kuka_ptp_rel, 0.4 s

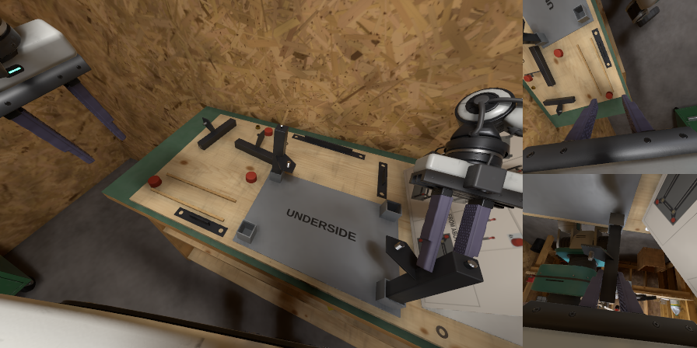R joints 116 49 -132 97 -32 103 50, 274 -249 191, -79 21 -57, -26 -96 1, 30. L joints 128 76 -94 125 -77 105 -68, 367 340 285, 24 7 -97, -86 47 -18, 54. Torso joints 356. Base. Head 9 49. Camera 147 12 508, 65 10 -75, 15 -99 0

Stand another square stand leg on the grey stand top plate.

R: PTP_REL {A1 -2.63, A2 0.65, A3 2.06, A4 -0.13, A5 -1.59, A6 -0.27, A7 0.54}
R: GRIP(0.4)
L: PTP_REL {A1 0.03, A2 -0.01, A3 0.02, A4 -0.06, A5 0.03, A6 0.04, A7 -0.04}
